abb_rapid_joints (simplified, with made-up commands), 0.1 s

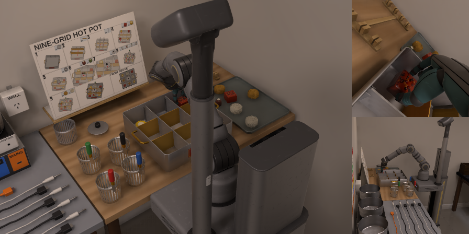R joints 7 37 -5 90 -43 54 105, 516 -193 63, 0 0 -100, 1 -100 0, 24, tips 13 14 104, 13 64 105, 5 37 53. Torso joints 519. Base. Camera -649 624 1109, 65 -44 -62, -58 -81 -3
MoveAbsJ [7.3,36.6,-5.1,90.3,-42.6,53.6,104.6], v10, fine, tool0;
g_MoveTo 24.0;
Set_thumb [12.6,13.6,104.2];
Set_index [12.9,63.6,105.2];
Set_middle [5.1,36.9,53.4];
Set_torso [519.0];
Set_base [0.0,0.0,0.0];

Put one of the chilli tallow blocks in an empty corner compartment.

MoveAbsJ [6.6,39.8,-5.9,90.8,-43.7,50.6,107.6], v150, fine, tool0;
g_MoveTo 9.1;
Set_thumb [13.9,30.2,101.1];
Set_index [14.3,47.2,101.3];
Set_middle [5.1,36.9,53.3];
Set_base [0.0,0.1,0.0];
